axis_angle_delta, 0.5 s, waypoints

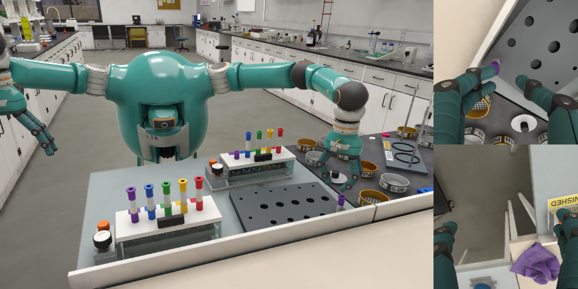R 553 -316 237, 1 0 -100, 0 100 0, 126, tips 0 -75 146, 12 74 147, -12 74 147. L 598 466 110, 2 2 -100, -76 -65 -3, 25, tips 0 22 146, 12 -20 146, -12 -21 146. Camera 1217 45 527, -90 14 -41, 15 99 1

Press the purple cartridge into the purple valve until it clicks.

right position: 0.0 0.0 -0.1; rotation: -0.28 0.95 -0.12 0.5
left position: 1.7 1.3 -1.2; rotation: 0.73 -0.58 0.36 0.6; gripper: 2.6; thumb: 0.0 -0.1 0.0; index: 0.0 0.0 0.0; middle: 0.0 0.0 0.0
